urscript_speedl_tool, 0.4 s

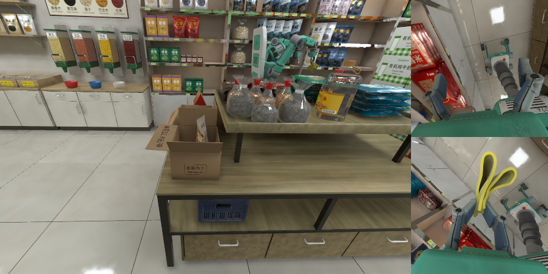R 1312 152 2274, 33 93 18, -81 38 -46, 9. L 1276 185 2615, 0 100 0, 2 0 -100, 116. Base. Camera 533, 1 47 88, 100 -3 0

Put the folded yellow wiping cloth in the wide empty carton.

speedl(in_tool([0.000, 0.000, 0.000, 0.00, 0.00, 0.00]), a=5) # right
rq_move(255) # right
speedl(in_tool([0.000, 0.000, 0.000, 0.00, 0.00, 0.00]), a=5) # left
rq_move(0) # left
set_base([0.071, 0.000, -0.004])
